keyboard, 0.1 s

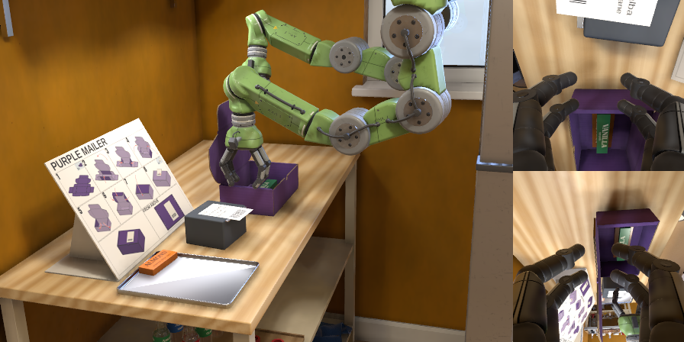R -25 419 1939, -11 94 -33, 93 -2 -37, 30, tips 18 -23 146, 18 23 146, -18 23 146, -18 -22 146. L -47 537 1588, -1 100 1, -94 -1 35, 49, tips 19 33 146, 18 -33 146, -18 -33 146, -18 33 146. Base. Camera 656, -1 31 95, 100 4 0

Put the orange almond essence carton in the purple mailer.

R> x1 L> a16 r1 s23 e1
